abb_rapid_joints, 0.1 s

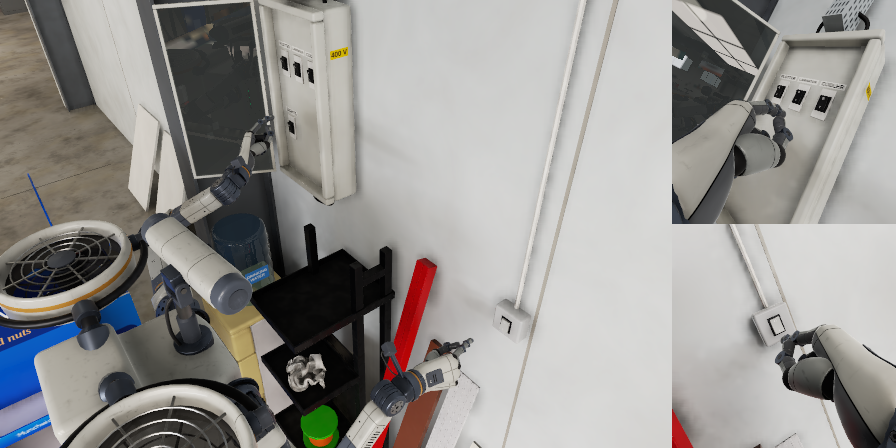R joints 14 16 8 119 -163 51 -119, 560 -230 1421, 76 52 -39, 64 -70 32, 0, tips 33 78 94, 28 106 124, 5 40 64, -10 38 59, -22 38 55. L joints 134 79 -94 113 23 -63 120, 491 382 1780, 99 -7 -8, -10 -82 -57, 0, tips 33 -78 94, 29 -109 121, 6 -40 64, -10 -38 59, -22 -37 55. Torso joints 930. Camera -107 -783 2412, 45 68 -58, 81 -58 -5
T_ROB_R: MoveAbsJ [14.4,15.7,8.3,118.6,-163.1,51.2,-118.8], vmax, fine, tool0;
T_ROB_R: g_MoveTo 0.0;
T_ROB_R: Set_thumb [33.0,78.3,94.5];
T_ROB_R: Set_index [28.5,106.1,124.1];
T_ROB_R: Set_middle [5.5,40.2,64.0];
T_ROB_R: Set_ring [-10.0,37.7,58.9];
T_ROB_R: Set_little [-22.2,37.8,54.8];
T_ROB_L: MoveAbsJ [134.3,79.1,-94.2,112.9,22.6,-63.0,120.4], vmax, fine, tool0;
T_ROB_L: g_MoveTo 0.0;
T_ROB_L: Set_thumb [32.7,-77.8,94.3];
T_ROB_L: Set_index [29.0,-109.4,121.2];
T_ROB_L: Set_middle [5.7,-40.4,63.8];
T_ROB_L: Set_ring [-9.9,-37.9,59.0];
T_ROB_L: Set_little [-22.1,-37.4,54.8];
Set_torso [929.8];

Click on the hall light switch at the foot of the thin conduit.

T_ROB_R: MoveAbsJ [11.9,15.5,8.1,110.9,-160.1,34.2,-126.0], vmax, fine, tool0;
T_ROB_R: Set_thumb [32.9,78.9,94.6];
T_ROB_R: Set_index [28.6,109.6,121.9];
T_ROB_R: Set_middle [5.5,40.2,63.9];
T_ROB_R: Set_ring [-10.0,37.8,59.0];
T_ROB_R: Set_little [-22.1,37.9,54.9];
T_ROB_L: MoveAbsJ [134.3,79.0,-94.2,112.8,22.6,-62.9,120.4], vmax, fine, tool0;
T_ROB_L: Set_thumb [32.8,-78.4,94.7];
T_ROB_L: Set_index [28.7,-109.7,121.1];
T_ROB_L: Set_middle [5.7,-40.4,63.7];
T_ROB_L: Set_ring [-10.0,-37.9,58.9];
T_ROB_L: Set_little [-21.7,-37.3,55.0];
